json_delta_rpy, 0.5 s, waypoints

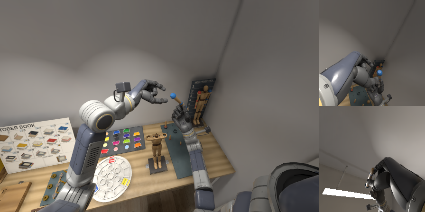R 484 -205 1258, -6 21 98, 97 23 1, 2, tips 15 34 124, 16 57 126, 6 45 63, -10 43 56, -22 42 51. L 470 -111 1348, 3 -90 -44, -96 9 -26, 23, tips 15 -21 124, 15 -73 126, 6 -43 75, -10 -40 66, -22 -39 60. Base. Camera 115 -18 1634, 71 -16 -69, -21 -98 0

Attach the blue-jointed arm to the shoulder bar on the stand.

{"right": {"position": {"x": -1.2, "y": 0.3, "z": -0.5}, "grip": 0.00, "thumb": {"thumb_x": 1.1, "thumb_y": 13.9, "thumb_z": -4.7}, "index": {"index_x": 2.1, "index_y": -13.1, "index_z": -4.8}, "middle": {"middle_x": -0.1, "middle_y": 0.1, "middle_z": 0.3}, "ring": {"ring_x": -0.5, "ring_y": -0.5, "ring_z": 0.6}, "little": {"little_x": 0.7, "little_y": -0.8, "little_z": 0.7}}, "left": {"position": {"x": 2.2, "y": -41.8, "z": -21.7}, "rotation": {"roll": -0.7, "pitch": 0.6, "yaw": 0.0}, "thumb": {"thumb_x": 0.1, "thumb_y": 0.2, "thumb_z": 0.0}, "index": {"index_x": 0.0, "index_y": -0.1, "index_z": 0.0}, "middle": {"middle_x": 0.0, "middle_y": 0.0, "middle_z": 0.1}, "ring": {"ring_x": 0.0, "ring_y": 0.0, "ring_z": 0.1}, "little": {"little_x": 0.2, "little_y": 0.0, "little_z": 0.1}}}
